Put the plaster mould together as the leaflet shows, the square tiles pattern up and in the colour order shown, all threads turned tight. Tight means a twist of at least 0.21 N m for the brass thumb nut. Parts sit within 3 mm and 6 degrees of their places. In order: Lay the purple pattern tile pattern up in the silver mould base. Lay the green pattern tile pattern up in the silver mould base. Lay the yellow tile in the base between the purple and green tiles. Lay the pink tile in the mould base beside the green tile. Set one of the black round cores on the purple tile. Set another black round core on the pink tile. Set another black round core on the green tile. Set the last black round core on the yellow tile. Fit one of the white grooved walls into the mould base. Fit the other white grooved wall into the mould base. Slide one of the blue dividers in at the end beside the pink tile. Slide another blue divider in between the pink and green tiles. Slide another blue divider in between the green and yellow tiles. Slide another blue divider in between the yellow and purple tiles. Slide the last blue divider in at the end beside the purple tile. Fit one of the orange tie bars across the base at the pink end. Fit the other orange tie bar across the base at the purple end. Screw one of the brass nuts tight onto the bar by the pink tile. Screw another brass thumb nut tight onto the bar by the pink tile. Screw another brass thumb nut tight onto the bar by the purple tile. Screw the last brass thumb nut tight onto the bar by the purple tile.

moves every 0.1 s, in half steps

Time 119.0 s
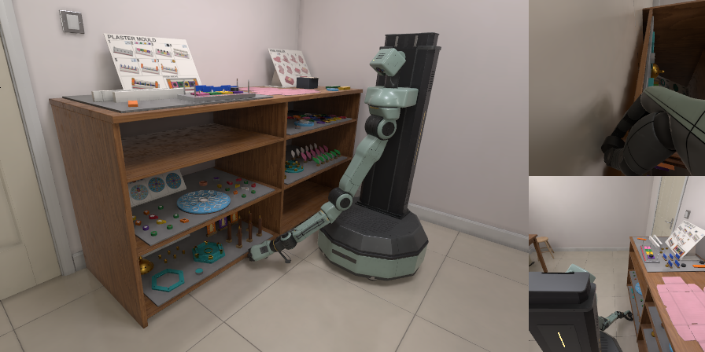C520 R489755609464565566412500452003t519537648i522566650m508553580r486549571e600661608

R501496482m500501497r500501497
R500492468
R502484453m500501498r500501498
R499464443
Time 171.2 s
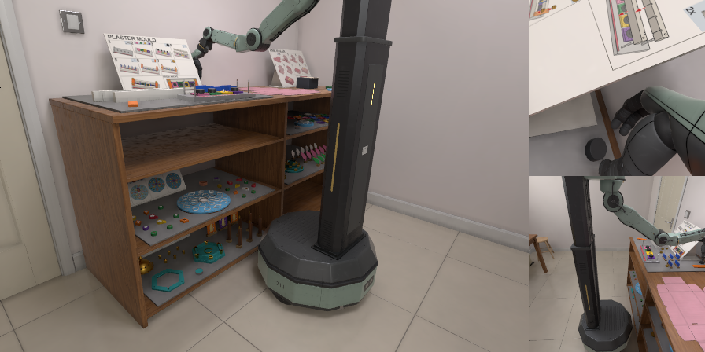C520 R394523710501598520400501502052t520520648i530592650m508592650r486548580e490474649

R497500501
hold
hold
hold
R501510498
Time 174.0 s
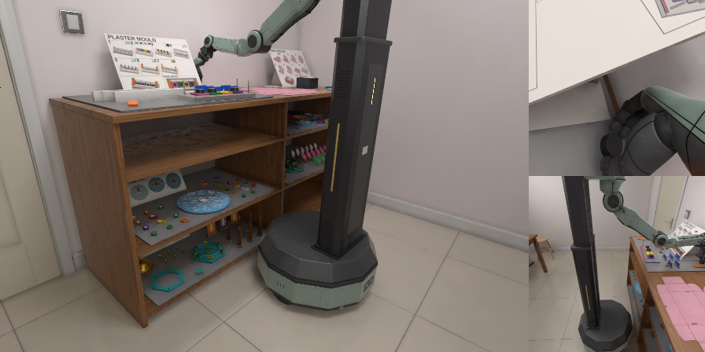C520 R394533709500598520400500501041t520526649i531587650m508584650r486548580e491476648

Rt499504500i500494500m500495500
Rt499504500i500493499m500495500
Rt499500500i500492499m500499500
Rt500499500i500493500
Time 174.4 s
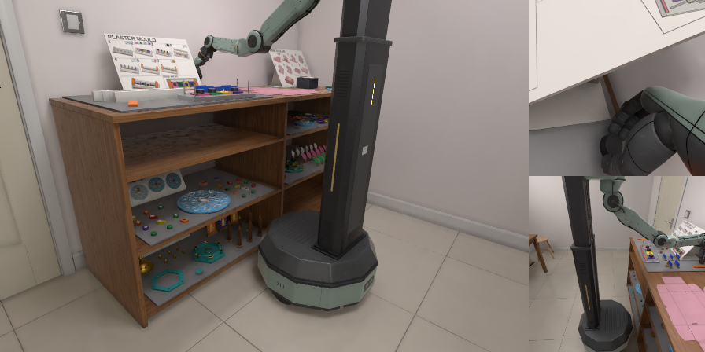C520 R394533709500598520400500501033t519528649i531580650m508581650r486548580e491476648

Rt500503500i499500500m500498499
Rt501509499i499498499m500495499r500500498
Rt501514497i499496498m500494498r500500496
Rt502514497i499494499m500493498
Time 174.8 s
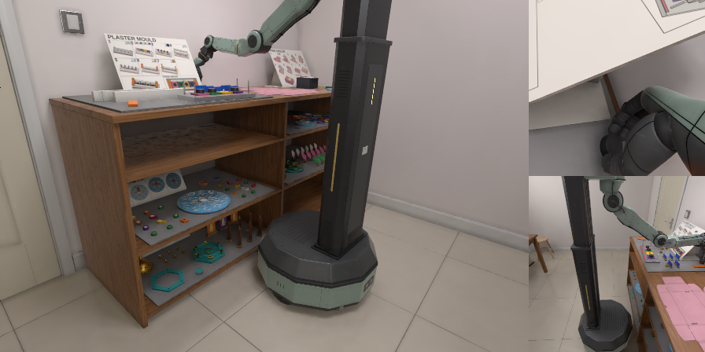C520 R395533709500598520400500501031t519530649i531580650m508581650r486548577e491476648

Ri499494499m500492498r500500496
Rt501513497r500500497
Rr500500497
Ri499494498r500501497
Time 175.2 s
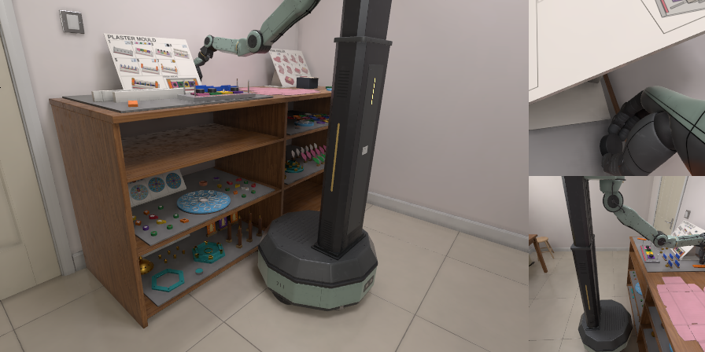C520 R395533709500598520400500501031t520530649i531579650m508580650r486548573e491476648

hold
R500500500r500501497
R500490500
R502476501r500501497
R506456501t500511498i499495499m500493498
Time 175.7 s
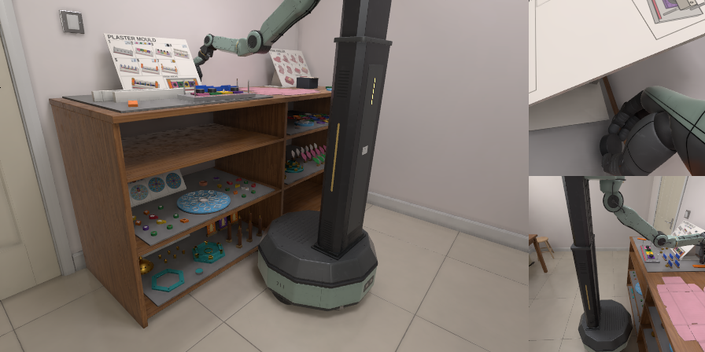C520 R395531709500598520400500501031t520530649i531579650m508580650r486550569e491476648

R515444497t500509498i500496499m500494498r500502499
R538446495t500510498
R559454495t501512498i499495499
R572460492497502501500t501513497m499493497
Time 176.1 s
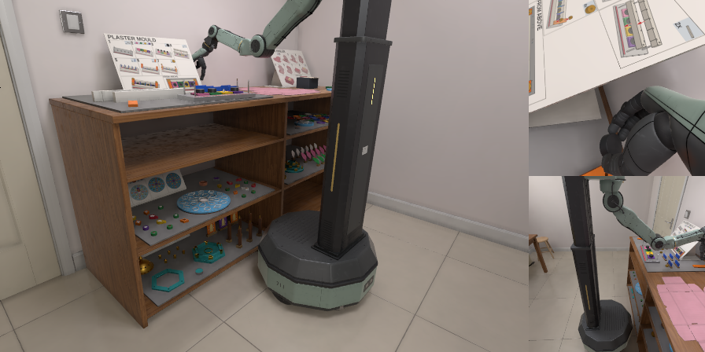C520 R403519708500598520400500501031t519530649i531579650m508580651r486552568e496482647

R582460488t501514497i499494499m499492497
R584464475
R579470456497500498500
R570478437
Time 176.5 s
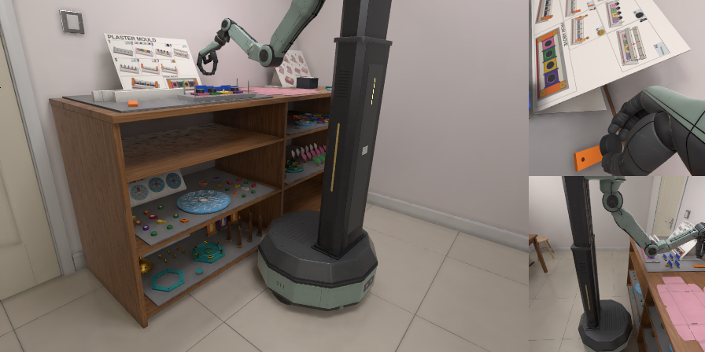C520 R420511702499598519400498502031t520530649i531579650m508580650r486552568e507493642

R560486422
R550492411499500497500
R544496405
R539500402500500496500
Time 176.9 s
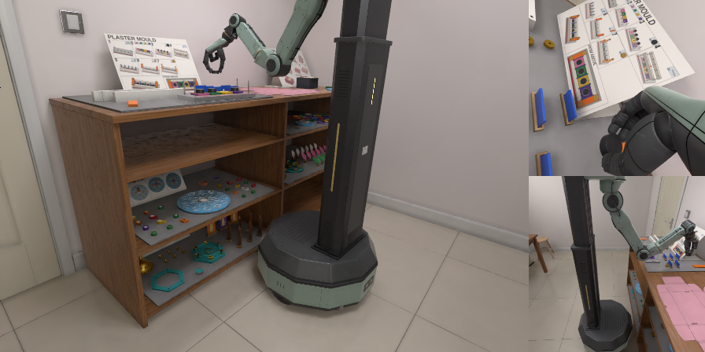C520 R432509684499598520400498502031t520530649i531579650m508580650r486552568e515503631

R533502401
R528504401499498497500
R528504398499498497500
R528506398
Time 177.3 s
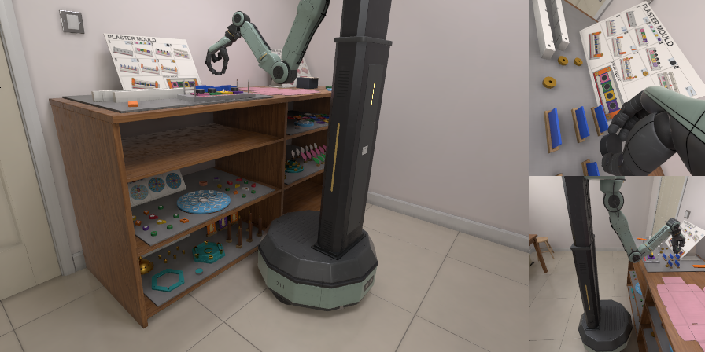C520 R439509662500598521400499502031t520530649i531579650m508580650r486552568e522510618

R525508399499498497500
R525508399
R525510399501500498500
R525512399501500498500
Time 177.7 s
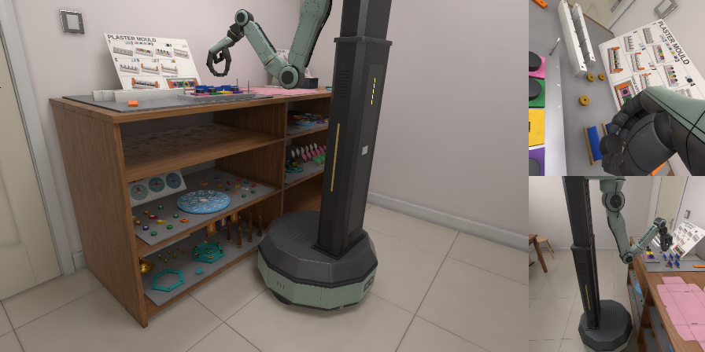C520 R445511639501598522400500501031t520530649i531579650m508580650r486552568e531514607

R527514400
R527518407498498499500
R522522420
R519524437497500501500
